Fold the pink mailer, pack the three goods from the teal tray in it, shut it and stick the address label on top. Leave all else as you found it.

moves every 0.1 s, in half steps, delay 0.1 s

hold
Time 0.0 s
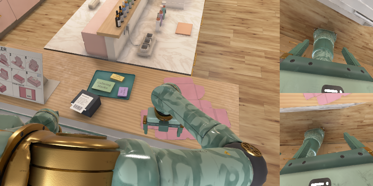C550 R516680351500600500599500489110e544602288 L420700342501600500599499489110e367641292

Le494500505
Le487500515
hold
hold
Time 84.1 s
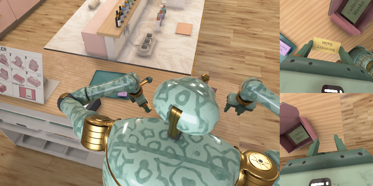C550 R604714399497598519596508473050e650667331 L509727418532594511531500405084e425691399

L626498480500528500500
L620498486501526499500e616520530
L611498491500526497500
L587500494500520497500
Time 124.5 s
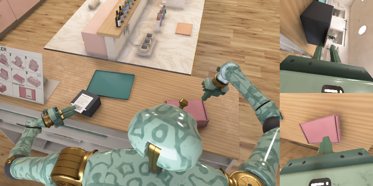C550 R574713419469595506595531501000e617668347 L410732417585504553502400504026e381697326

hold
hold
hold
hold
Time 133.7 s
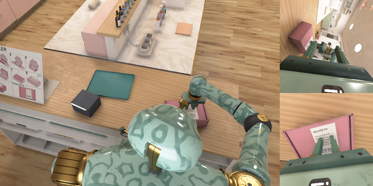C550 R561734420500599514600500501025e605675354 L512705392549511586500401512060e417724337

R501482489
R500480467
R500492446
R501508456
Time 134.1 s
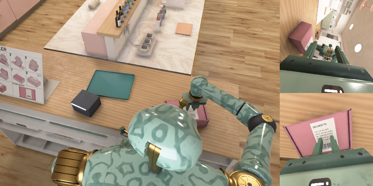C550 R561732415500599515600500501025e608673353 L512705392549510587500401512060e417724337

R501518477 L500500500
R500518492
R500512497
R499506499
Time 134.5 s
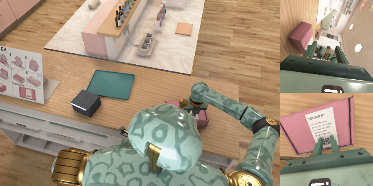C550 R561735411500599514600500501025e611675350 L512705392549511587500401512060e417724337

R499502499
R499484499
R501462499500500500507
R512446495
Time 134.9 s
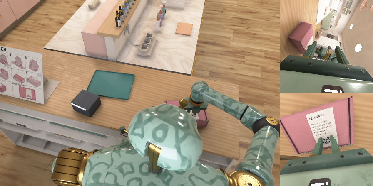C550 R561732411500599514600500501025e611674350 L512705392549511587500401512060e417724337

R523442487500500503517
R539438483498498507500
R549436480498498507511
R552438477498498507500
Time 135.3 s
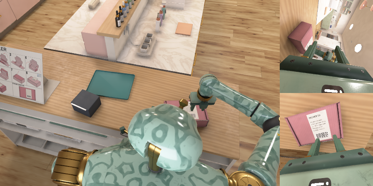C550 R569717407496599514600504502054e620665345 L512705392549511587500401512060e417724337

R549442477498500507506
R540452482500500506500
R527468489498500504500
R514484495
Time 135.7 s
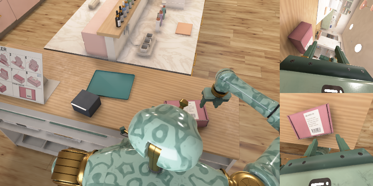C550 R578707404491599514600508502060e626661338 L512705392549510587500401512060e417724337

R503494497500500500500
hold
R501500499
hold
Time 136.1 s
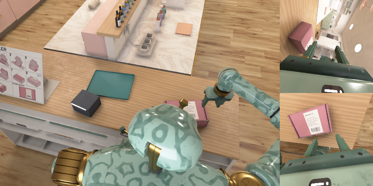C550 R578707403491599514600508502060e627660338 L512705392549511587500401512060e417724337

hold
hold
hold
hold
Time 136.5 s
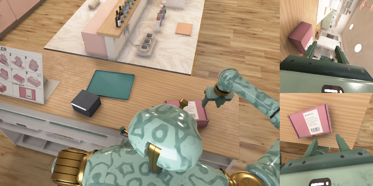C550 R578707403491599514600508502060e627661338 L512705392549511587500401512060e417724337

hold
hold
hold
hold
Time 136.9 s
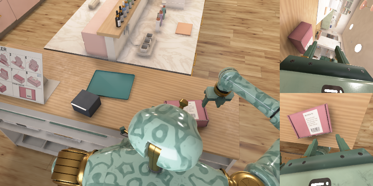C550 R578707403491599514600508502060e627661338 L512705392549511587500401512060e417724337

done
